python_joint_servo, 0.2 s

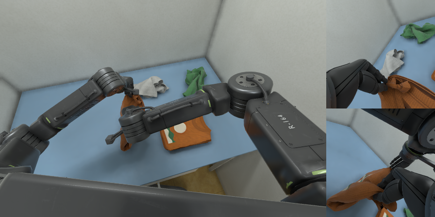R joints 74 0 -104 110 28 -81 91, 366 157 990, 6 3 -100, 88 47 7, 2, tips 13 28 106, 18 42 105, 3 42 106, -11 39 102, -23 75 92. L joints 30 43 -42 117 26 -81 48, 508 190 990, 1 0 -100, -100 1 -1, 0, tips 12 -29 106, 21 -40 105, 2 -41 107, -10 -38 102, -23 -40 92. Torso joints 838. Base. Head 6 57. Camera 123 9 1494, 53 5 -84, 10 -100 0
right.servo_j([1.295, -0.004, -1.822, 1.921, 0.497, -1.420, 1.597])
right.gripper.move(0.002)
right.move_thumb(0.013, 0.028, 0.106)
right.move_index(0.018, 0.042, 0.105)
right.move_middle(0.003, 0.042, 0.106)
right.move_ring(-0.011, 0.039, 0.102)
right.move_little(-0.023, 0.075, 0.092)
left.servo_j([0.530, 0.758, -0.728, 2.044, 0.447, -1.410, 0.846])
left.gripper.move(0.000)
left.move_thumb(0.012, -0.029, 0.106)
left.move_index(0.021, -0.040, 0.105)
left.move_middle(0.002, -0.041, 0.107)
left.move_ring(-0.010, -0.038, 0.102)
left.move_little(-0.023, -0.040, 0.092)
torso.move(0.838)
base.move(0.000, 0.000, 0.000)
head.move(0.098, 1.001)

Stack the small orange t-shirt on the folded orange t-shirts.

right.servo_j([1.382, 0.048, -1.837, 2.042, 0.560, -1.429, 1.635])
right.gripper.move(0.000)
right.move_thumb(0.014, 0.049, 0.098)
right.move_index(0.016, 0.032, 0.101)
right.move_middle(0.004, 0.036, 0.103)
right.move_ring(-0.010, 0.039, 0.102)
left.servo_j([0.714, 0.826, -0.942, 2.111, 0.503, -1.447, 1.035])
left.move_thumb(0.014, -0.050, 0.099)
left.move_index(0.017, -0.031, 0.101)
left.move_middle(0.004, -0.034, 0.103)
